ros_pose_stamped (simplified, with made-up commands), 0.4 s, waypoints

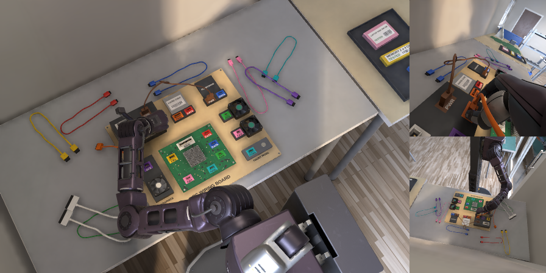R 90 -592 94, -1 -29 -96, -99 -12 5, 8, tips 16 26 104, 13 56 105, 5 38 53, -8 36 46, -19 35 42. Base. Camera 294 87 1583, -20 -35 -92, -90 43 3
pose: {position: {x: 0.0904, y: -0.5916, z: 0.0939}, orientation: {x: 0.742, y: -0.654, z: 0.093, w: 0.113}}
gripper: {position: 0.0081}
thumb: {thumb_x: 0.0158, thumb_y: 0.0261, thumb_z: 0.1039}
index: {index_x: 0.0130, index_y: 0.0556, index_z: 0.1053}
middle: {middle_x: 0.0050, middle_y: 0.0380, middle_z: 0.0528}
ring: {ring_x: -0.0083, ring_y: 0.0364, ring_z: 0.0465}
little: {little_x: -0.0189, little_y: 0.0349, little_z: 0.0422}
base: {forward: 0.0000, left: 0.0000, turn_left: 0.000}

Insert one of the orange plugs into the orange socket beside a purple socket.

pose: {position: {x: 0.0910, y: -0.5911, z: 0.0877}, orientation: {x: 0.743, y: -0.655, z: 0.089, w: 0.105}}
gripper: {position: 0.0000}
thumb: {thumb_x: 0.0179, thumb_y: 0.0591, thumb_z: 0.0869}
index: {index_x: 0.0200, index_y: 0.0206, index_z: 0.0873}
middle: {middle_x: 0.0050, middle_y: 0.0381, middle_z: 0.0529}
ring: {ring_x: -0.0083, ring_y: 0.0365, ring_z: 0.0464}
little: {little_x: -0.0187, little_y: 0.0349, little_z: 0.0422}
base: {forward: -0.0001, left: 0.0001, turn_left: 0.000}
